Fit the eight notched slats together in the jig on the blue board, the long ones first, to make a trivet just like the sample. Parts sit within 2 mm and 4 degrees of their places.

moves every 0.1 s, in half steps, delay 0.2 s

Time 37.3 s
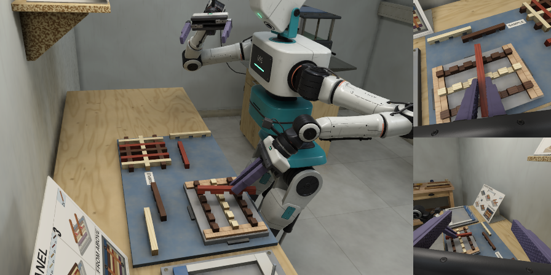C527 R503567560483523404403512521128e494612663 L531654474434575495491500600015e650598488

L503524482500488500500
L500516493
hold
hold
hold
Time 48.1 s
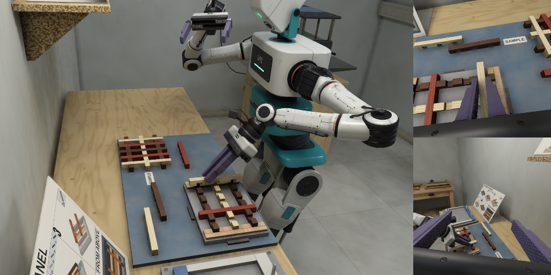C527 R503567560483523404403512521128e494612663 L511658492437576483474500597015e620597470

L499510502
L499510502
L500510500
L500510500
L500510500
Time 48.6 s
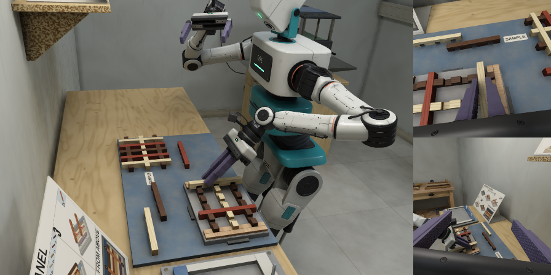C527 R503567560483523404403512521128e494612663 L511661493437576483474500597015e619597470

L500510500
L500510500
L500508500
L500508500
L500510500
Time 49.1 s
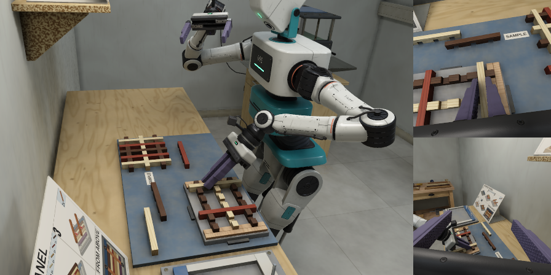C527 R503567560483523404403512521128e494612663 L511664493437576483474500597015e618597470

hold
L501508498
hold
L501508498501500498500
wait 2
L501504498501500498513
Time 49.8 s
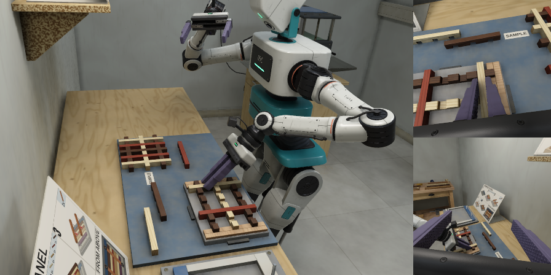C527 R504567560483523404403512520128e494612663 L511664493437575483474500597015e618597470

L501500498
hold
hold
hold
hold
hold
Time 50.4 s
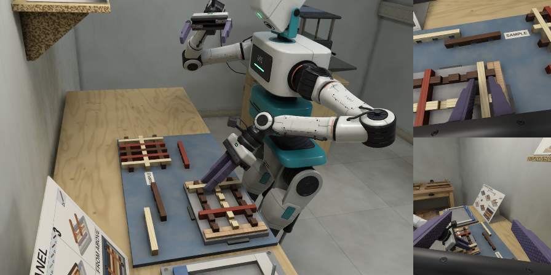C527 R503567560483523404403513521128e494612663 L511664492437576483474500597028e619597470

L497474508500504500500
L494452515500510500510
L488464531500522500500
L483486544500532500500
L481496550500536500500
L480498552500536500500
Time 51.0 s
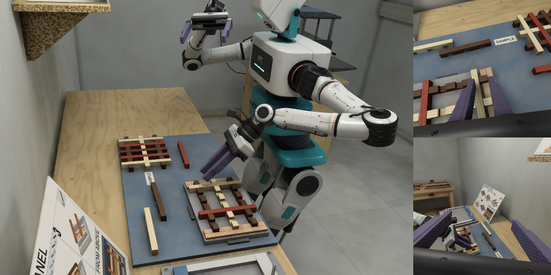C527 R504567560483523404403512520128e494612663 L509657498435576491486500599037e619597470

L480500552500536500500
L482500553502538501500
L483500552502536501500
L484500550500536500500
L484500550500536500500
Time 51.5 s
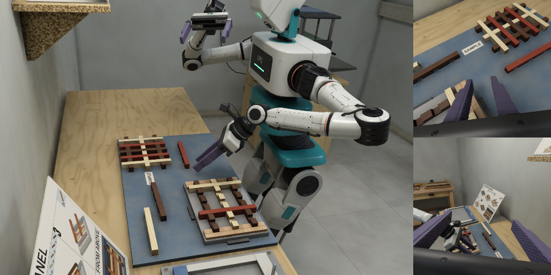C527 R503567560483523404403512521128e494612663 L504657512436576514522500598038e613595468

L484500550500536500500
L483498552502536501500
Re500502500 L484498550502536501500e452484498
L487500550499538502500
L485498548499538502500
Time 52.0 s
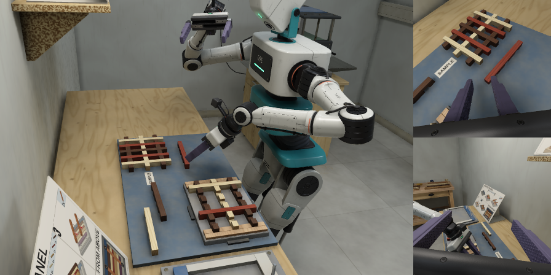C527 R503567560483523404403512521128e494612663 L499657526445576535554499584038e603594467

L487502550500536500500
L487500550500536500500
L487500550500536500500
L487500550500536500500
L488500548500536500500
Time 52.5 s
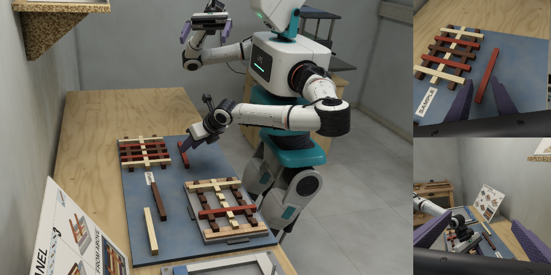C527 R503567560483523404403512521128e494612663 L495657540461576552580500560038e587590467

L487500545500536500500
L489502543500534500500
L489506539500530500500
L492512529500522503500
L496516517500512503500
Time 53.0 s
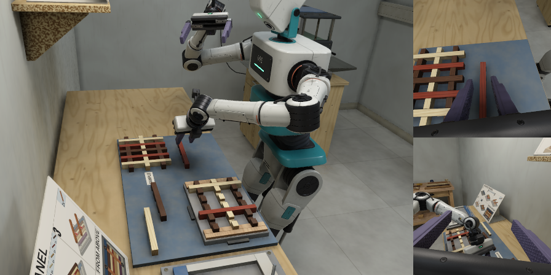C527 R503567560483523404403512521128e494612663 L492657553481576562595499530038e569591472

L500512507500506500500
hold
hold
L499514502
L498530506
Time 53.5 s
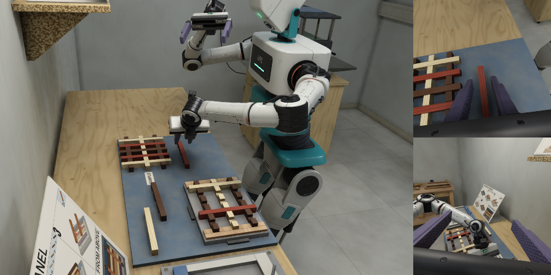C527 R503567560483523404403512521128e494612663 L491660556486575564598500521038e563593474

L499536509
L497532510e489504505
L498526506
L498518503
L500510503
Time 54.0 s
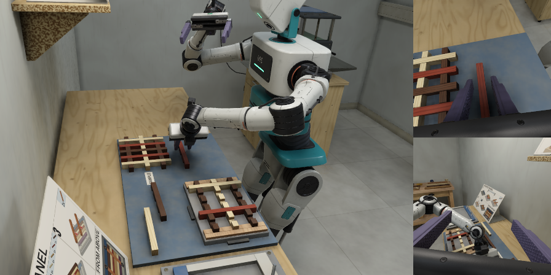C527 R503567560483523404403512521128e494612663 L490667558486575564598500521038e560595476

hold
L500500500
L500500500500500500462
hold
hold
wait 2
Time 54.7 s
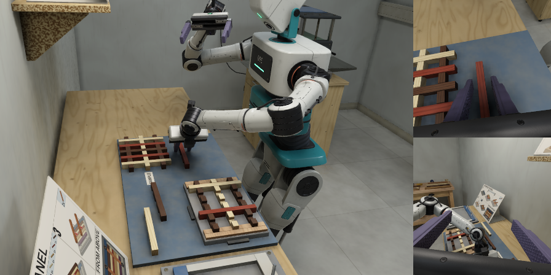C527 R503567560483523404403512520128e494612663 L490669559486576564598500521038e560596476

hold
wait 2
L500470500
L500442497500498500500
L504434481500488500500
L510442465500478500500
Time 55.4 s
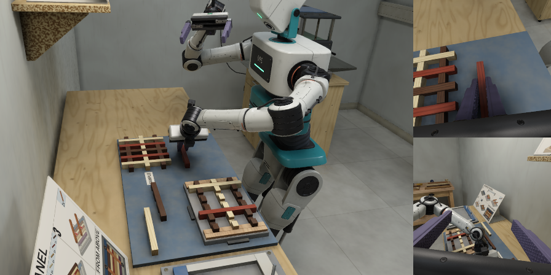C527 R503567560483523404403513520128e494612663 L490667559486575564598500522015e560595476

L514462453500470500500
L514486446501466498500
L515496444501466498500
L515500444500466500500
L515502444500466500500
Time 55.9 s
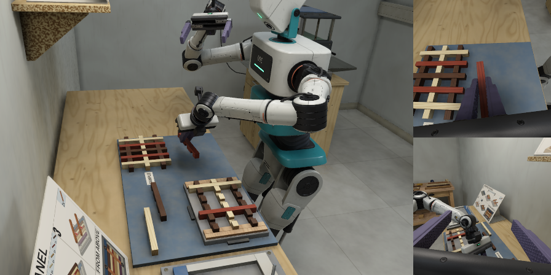C527 R504567560483523404403513520128e494612663 L493654548472575559590500543015e575590470

L514500443500464500500
L515500442500464500500
L516500443498466499500
L516500443498466499500
L516500443500466500500
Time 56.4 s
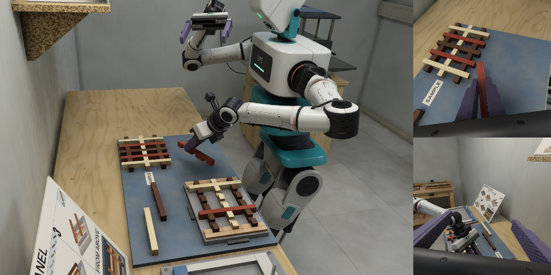C527 R503567560483523404403513520128e494612663 L497654533453575546570500571015e594592467

L517500441500464500500
L517500441501464498500
L517500441500466500500
L517502441498466499500
L517502441500464500500
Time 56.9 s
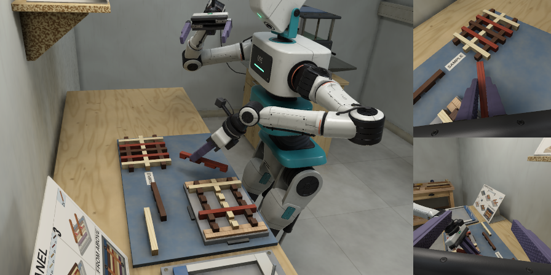C527 R504567560483523404403513520128e494612663 L502654516441575528543500590015e611595468

L519500440500464500500
L520500441500464500500e535514513
L520500441500464500500e532518513
L520500441498466499500
L520500441498466499500
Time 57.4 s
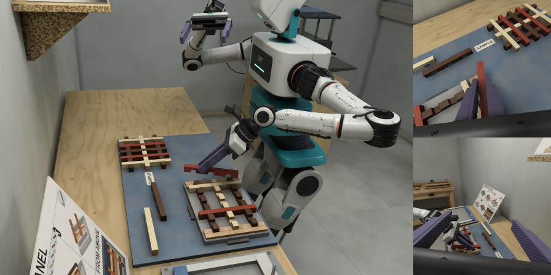C527 R504567560483523404403512520128e494612663 L507654500435575507510500600015e622598471

L520504445501468498500
L518508451500472500500
L512518467500480500500
L506524485500490500500
L502516494498496499500
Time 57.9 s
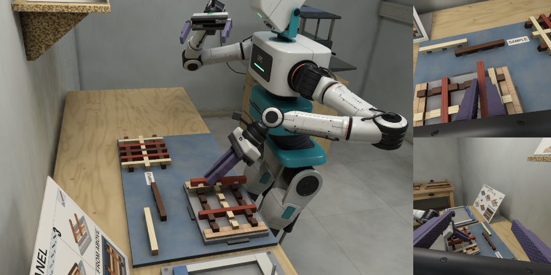C527 R503567560483523404403512520128e494612663 L513655484436576486479500598015e628600474

hold
hold
hold
L499500502
L499504502
L500508500
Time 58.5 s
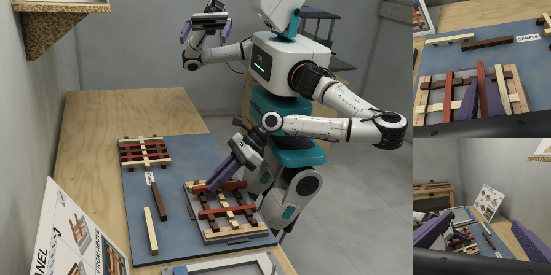C527 R503567560483523404403512521128e494612663 L514659482437576483474500597015e628600473

L500510500
L502510501
L502510501
L500510500
L500512500
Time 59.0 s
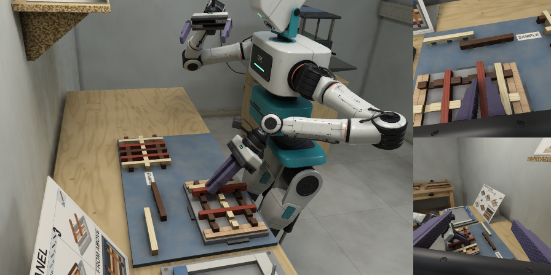C527 R503567560483523404403512521128e494612663 L514661482437576483474500597015e628600473

L500510500
L500510500
L500510500
L500510500
L500510500
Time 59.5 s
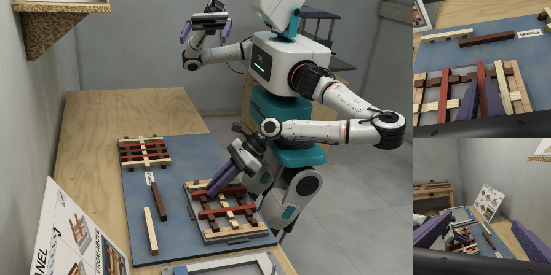C527 R503567560483523404403512521128e494612663 L513664482437576483474500597015e627599473

L500510500
L500508500
hold
hold
L503504500501500498513
L503500500
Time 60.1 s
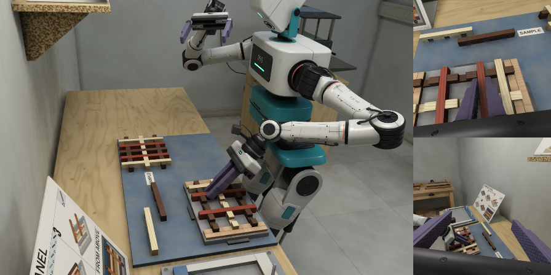C527 R504567560483523404403512520128e494612663 L513665482437576483474500597015e626599473

hold
L500498500500500500500
hold
hold
hold
hold
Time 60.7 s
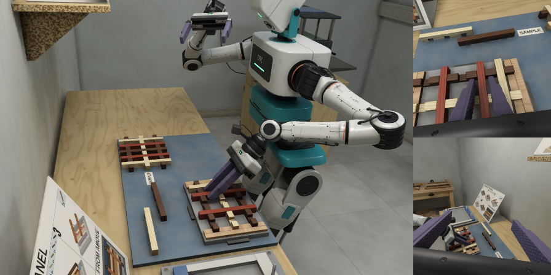C527 R503567560483523404403512521128e494612663 L514665482437576483474500597028e627599473

L497474498500496500500
L492452494500490500506e492504497
L480462486500480500500e469502488
L469482478499470502500e442488478
L464492474499466502500
L464498474499464502500
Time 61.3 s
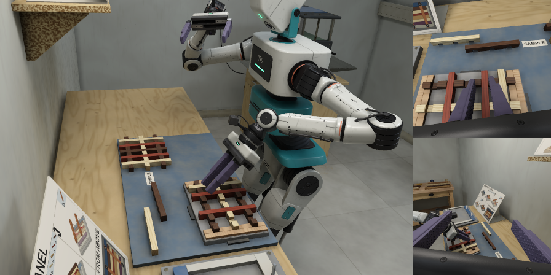C527 R504567560483523404403512521128e494612663 L510658480439576476463500593028e624600472

L464498474499464502500
L466498476499464502500
L467498477499464502500
L467498477499464502500
L469498475499464502500
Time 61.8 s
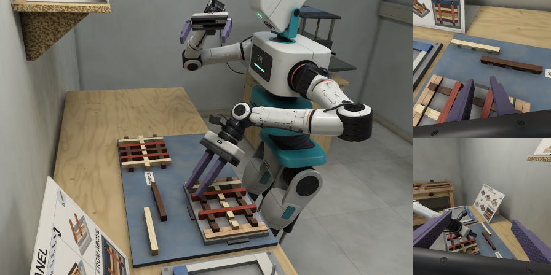C527 R503567560483523404403512521128e494612663 L501657473450574456434500575034e601592467

L467498477499466502500
L467498477497466500500
L469498478497464500500e420484522
L468498480499464502500e425482525
L469498478499466502500e427490529
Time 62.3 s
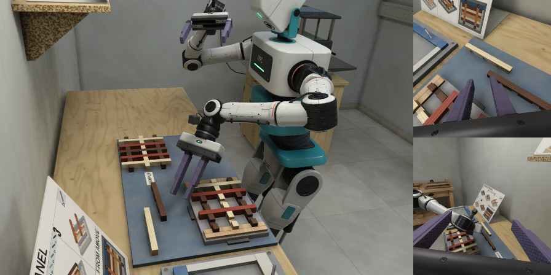C527 R504567560483523404403512521128e494612663 L492657466467573440412500548034e578588469

L469498478497466500500e432500530
L470498481497466500500
L470500481500466500500
L470498481499464502500
L470498481497464500500
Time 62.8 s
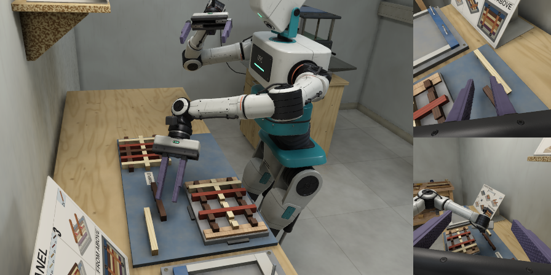C527 R503567560483523404403512521128e494612663 L483656460489572432401500516034e558586477

L470500481497466500500
L470500483497470500500
L476502485497472500500
L484510488499480502500
L489516492499488502500
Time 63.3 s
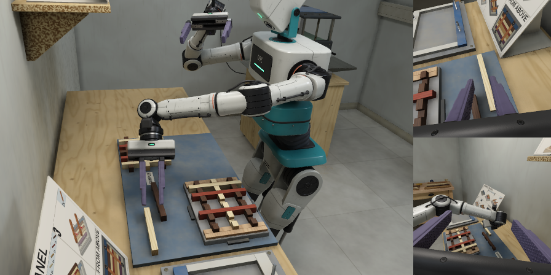C527 R503567560483523404403512521128e494612663 L475656455512571431401501483034e540590491

L493510495
hold
hold
hold
hold
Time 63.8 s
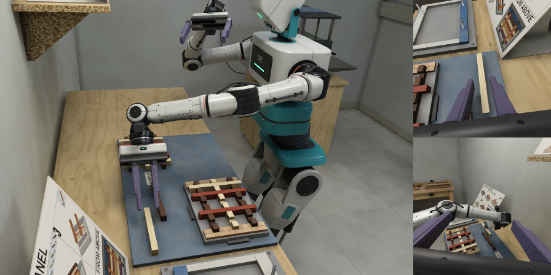C527 R503567560483523404403512521128e494612663 L473659454518571432403500475034e534594499

hold
L502516497
L503530492
L501536491
L500534493
L502526494
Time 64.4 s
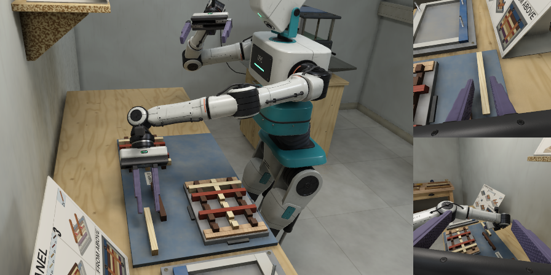C527 R504567560483523404403512520128e494612663 L473662453518571432403500475034e534596498

L502518494
L502510497
hold
L500500500
L500500500500498500466
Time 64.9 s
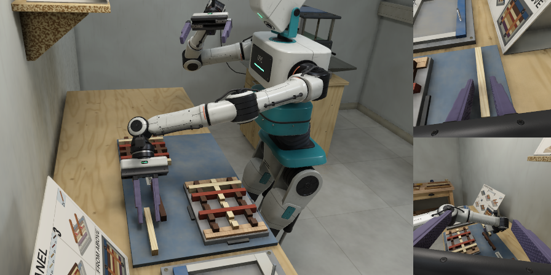C527 R503567560483523404403512521128e494612663 L473668451518571432403500475034e534599499

hold
hold
hold
hold
hold
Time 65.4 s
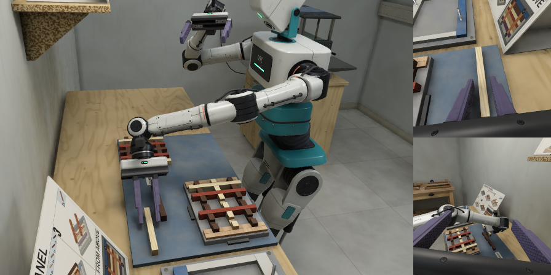C527 R503567560483523404403512521128e494612663 L474668451518571432403500474029e533599500

hold
hold
L500468500
L501438498500502500500
L516432499500512500500
L531444498501524498500
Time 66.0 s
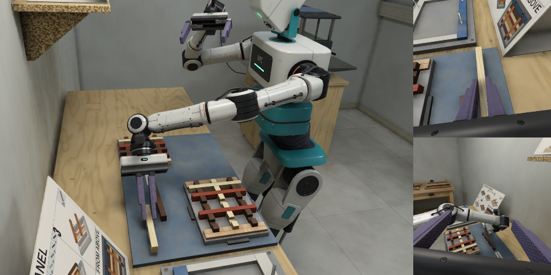C527 R503567560483523404403513520128e494612663 L473663451518571431403500475015e534598499

L542466496501530498500
L548486498501534498500
L550498499500536500500e587478440
L550500499500536500500
L550502502501536498500
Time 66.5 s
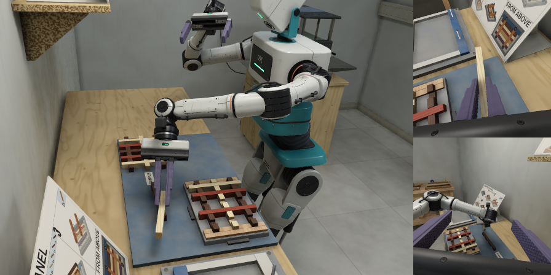C527 R503567560483523404403513520128e494612663 L483653451499571429400500501015e552587481

L550502502501536498500
L549502500501536498500
L549502500501536498500
L550500502500536500500
L549500503500536500500
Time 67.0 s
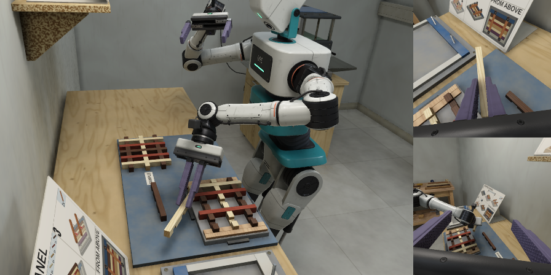C527 R504567560483523404403513520128e494612663 L497653451474571434407500536015e579586469

L549502503500536500500
L549500503500536500500
L551500504500536500500
L551502504500538500500
L551502504500538500500
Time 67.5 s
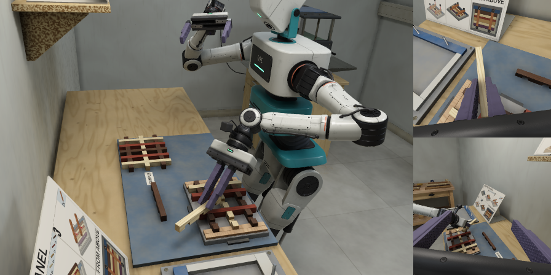C527 R503567560483523404403513520128e494612663 L511653453453571447425500566015e612596468

L551500504500536500500e596532551
L553500506498536499500e586524554
L553502506498538499500e576512555
L550504506501536498500e566502549
L546506504500532500500
